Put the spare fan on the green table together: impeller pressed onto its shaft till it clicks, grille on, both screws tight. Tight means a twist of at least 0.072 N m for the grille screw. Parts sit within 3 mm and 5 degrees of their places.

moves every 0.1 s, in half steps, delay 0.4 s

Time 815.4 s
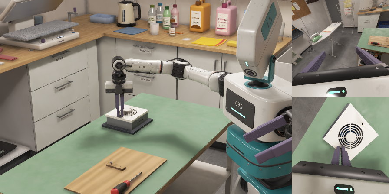C522 R462735777500600500598500482008e536678785 L567648522411546494498509600128e654685540

R500502502502566500507
R500502502502522500500
hold
R500502500
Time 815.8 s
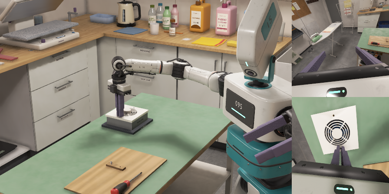C522 R462735777500600500549500413008e536679785 L567648522411546494498509600128e654685540

hold
R500498498500492500500
R500498500500450500500e500492500 Le502500500
R500500500500406500500
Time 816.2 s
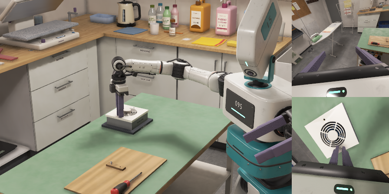C522 R462736778500600500540500408015e536679785 L567647522412546494498509600128e654685540

R500500500498388500500
R500500500500384500500
R500500500500384500500
R500500500500384500500
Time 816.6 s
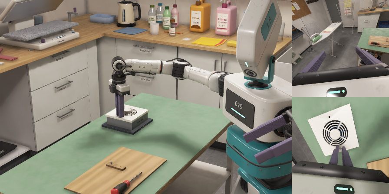C522 R462736777500600500571500429015e536678785 L567647522411546494498509600128e655685540

R500500500500384500500
R500500500500384500500
R500500500500384500500
R500500500500384500500
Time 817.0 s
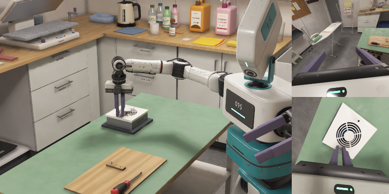C522 R462736777500600500599500511015e536678785 L567647522412546494498509600128e655685540

R500500500500384500500
R500500500500384500500e500494502
R500500500500384500500
R498500500500384500500
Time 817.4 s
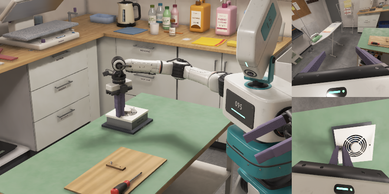C522 R462736777500600500554500584015e536679785 L567647522412546494498509600128e655685540

R500500500500384500500
R500500500498384500500
R500500500498384500500
R500500500500384500500
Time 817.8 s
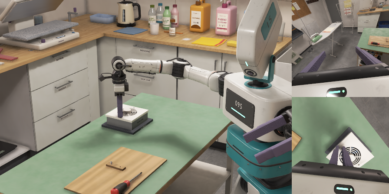C522 R462736777500600500469500595015e536678785 L567647522411546494498509600128e655685540

R500500500500384500500
R500500500500384500500
R500500500500384500500
R500500500500384500500
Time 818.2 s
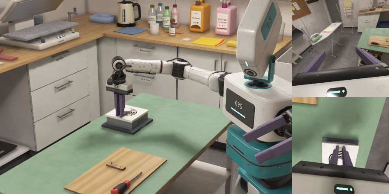C522 R462736777500600500406500535015e536678785 L567647522412546494498509600128e655685540

R500500500500384500500e502492502 Le502500500
R500500500500384500500
R500498500500384500500
R500500500500392500500
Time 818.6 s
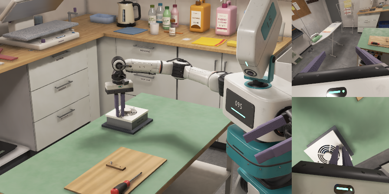C522 R462735777500600500414500449015e536678785 L567647522412546494498509600128e655685540

R500500500500434500500
R500500500500478500500
hold
hold
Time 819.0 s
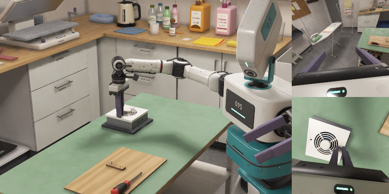C522 R462735777500600500483500401015e536677785 L567647522412546494498509600128e655685540

R500500500500500500486
hold
hold
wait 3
R500500500500508500500
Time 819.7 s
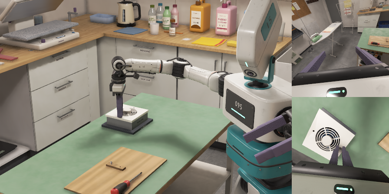C522 R462735777500600500493500400015e536677785 L567647522412546494498509600128e655685540

R500500500500550500500
R500500500500594500500
R500500500500612500500
R500500500500614500500
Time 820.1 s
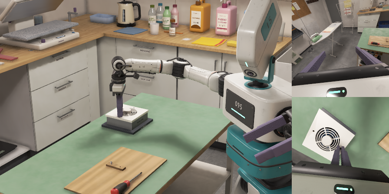C522 R462735777500600500492500400007e536677785 L567647522412546494498509600128e655685540

R500500500500616500500
R500500500500616500500
R500500500500616500500
R498500500500616500500e498496500
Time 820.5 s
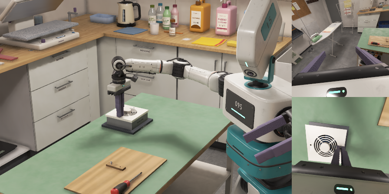C522 R462735777500600500430500429007e536678785 L567647522412546494498509600128e655685540

R498500500500616500500
R498500500500616500500
R498500500500616500500
R498500500500616500500
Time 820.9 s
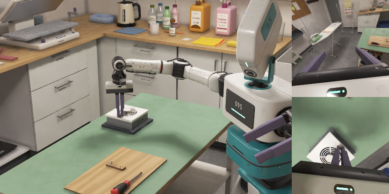C522 R462736777500600500400500510007e536678785 L567647522412546494498509600128e655685540

R498500500500616500500
R498500500500616500500
R498500500500616500500
R498500500500618500500e500494500 Le502500500
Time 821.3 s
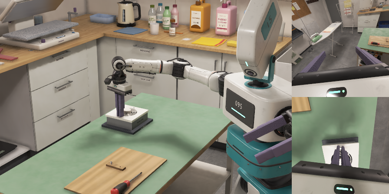C522 R462736777500600500445500583007e536678785 L567648522411546494498509600128e655685540

R498500500500618500500
R498500500500616500500
R498500502502616500500
R498500502502616500500
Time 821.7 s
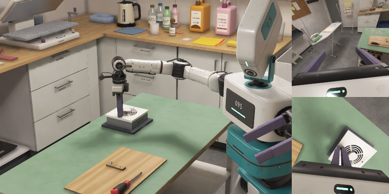C522 R462736777500600500530500595007e536678785 L567647522412546494498509600128e655685540

R498500502500616500500
R498500502500616500500
R498500502502616500500
R498500502502616500500
